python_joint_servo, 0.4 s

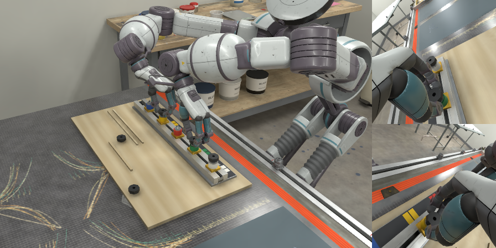R joints 135 45 -92 96 132 -76 -66, 693 -96 93, -2 3 -100, -42 91 3, 25, tips 22 35 153, 34 80 155, 9 80 154. L joints 157 24 -118 102 106 -109 166, 693 123 93, -1 3 -100, 16 -99 -3, 25, tips 21 -34 153, 34 -80 155, 9 -79 154. Torso joints 269. Base. Camera 1296 1041 806, -45 -73 -52, -85 52 1
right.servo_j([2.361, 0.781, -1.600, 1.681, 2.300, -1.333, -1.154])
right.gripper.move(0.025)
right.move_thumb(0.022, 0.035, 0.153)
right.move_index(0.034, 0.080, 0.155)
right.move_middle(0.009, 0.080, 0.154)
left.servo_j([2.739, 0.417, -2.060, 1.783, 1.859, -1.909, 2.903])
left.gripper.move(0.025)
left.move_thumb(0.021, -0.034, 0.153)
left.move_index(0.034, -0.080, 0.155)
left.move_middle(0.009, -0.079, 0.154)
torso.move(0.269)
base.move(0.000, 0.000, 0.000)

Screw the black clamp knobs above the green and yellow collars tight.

right.servo_j([2.371, 0.819, -1.608, 1.732, 2.261, -1.246, -1.025])
right.gripper.move(0.010)
right.move_thumb(0.023, 0.048, 0.150)
right.move_index(0.033, 0.071, 0.153)
right.move_middle(0.009, 0.075, 0.152)
left.servo_j([2.747, 0.435, -2.051, 1.837, 1.782, -1.889, 2.803])
left.gripper.move(0.010)
left.move_thumb(0.023, -0.047, 0.150)
left.move_index(0.033, -0.073, 0.153)
left.move_middle(0.008, -0.074, 0.152)
